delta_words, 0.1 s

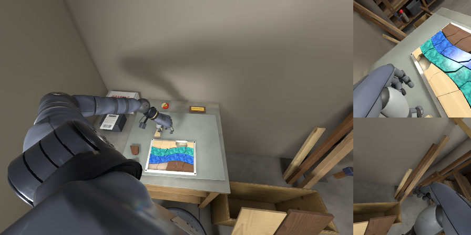R 559 298 24, 0 100 0, 64 0 77, 96, tips 15 -12 123, 21 106 124, 4 106 125, -13 107 122, -28 104 102. L -64 667 447, -1 100 0, -100 -1 8, 27, tips 15 -18 124, 15 -76 125, 6 -44 74, -10 -41 65, -21 -39 60. Head 40 50. Camera 736, 0 77 64, 100 0 0

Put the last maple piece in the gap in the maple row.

R right 0 L left 36 down 3 away 22 cw 4 open 1t500501500i500500500m500500500r500501501l500500500
